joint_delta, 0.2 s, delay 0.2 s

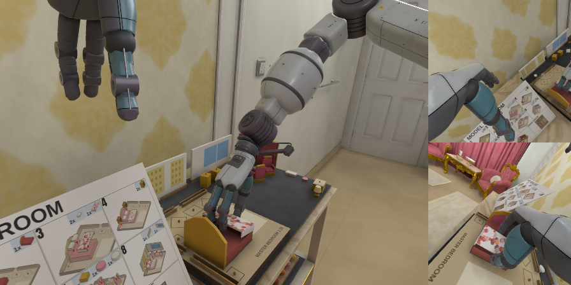R joints 144 12 -140 113 26 14 64, 526 149 885, -5 17 -98, -19 97 17, 53, tips 22 20 153, 30 92 155, 6 93 154. L joints 90 108 -32 132 98 -74 33, 464 452 1228, 0 0 -100, -100 0 0, 119, tips 22 14 152, 30 -130 154, 6 -130 154. Torso joints 422. Base. Camera 130 564 1287, 70 -63 -34, -65 -76 5

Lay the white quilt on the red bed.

R484510510509491469481485t501516498i500488498m500496499 L500500499500500501499500 B500500500
